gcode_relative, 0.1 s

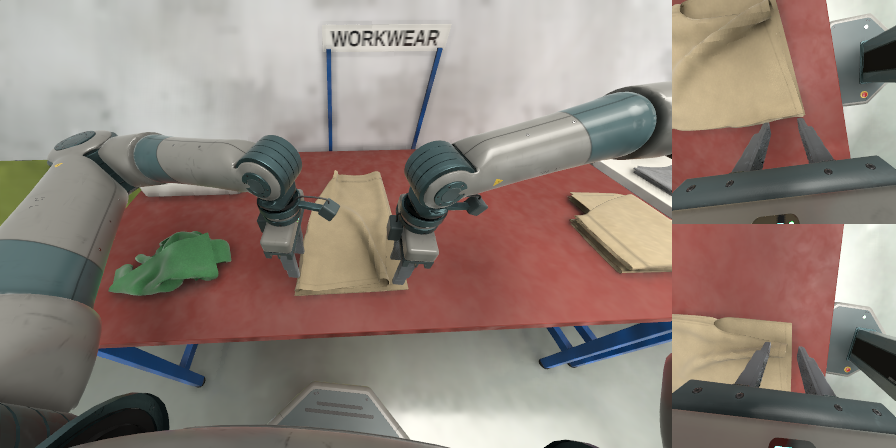R 415 -109 87, 7 0 -100, -100 0 -7, 50. L 414 121 87, 7 1 -100, -100 0 -7, 51. Base. Head 5 47. Camera 134 5 521, 68 6 -73, 8 -100 0

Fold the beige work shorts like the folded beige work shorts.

M100 (base) 0.6 -13.9 1.8
